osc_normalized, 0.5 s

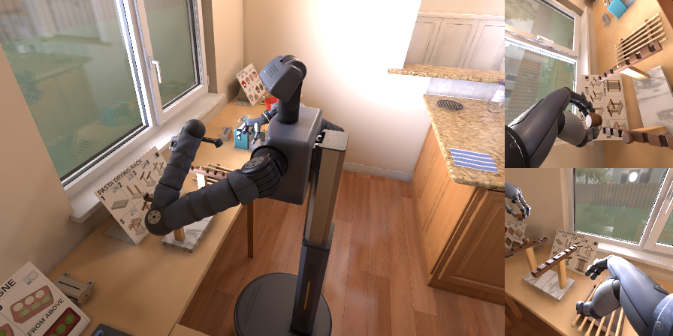R 322 -330 322, 10 60 -79, 96 15 24, 53, tips 15 12 124, 24 81 125, 6 81 126, -10 40 66, -21 39 60. L 451 86 416, 38 24 -89, -52 85 0, 25, tips 15 -25 124, 24 -65 125, 6 -65 125, -10 -42 56, -22 -42 51. Base. Camera -146 929 1059, 27 -78 -56, -94 -33 0

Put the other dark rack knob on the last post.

[0.000, 0.000, 0.000, 0.000, 0.000, 0.000, -0.11, 0.000, 0.000, 0.000, 0.000, 0.000, 0.000, 0.000, 0.000, 0.000, 0.000, 0.000, 0.000, 0.000, 0.000, 0.000, 0.068, -0.677, -0.290, -0.006, 0.013, -0.146, 0.78, 0.000, 0.000, 0.000, 0.000, 0.000, 0.000, 0.000, 0.000, 0.000, 0.000, 0.000, 0.000, 0.000, 0.000, 0.000, 0.000, 0.000, 0.000]
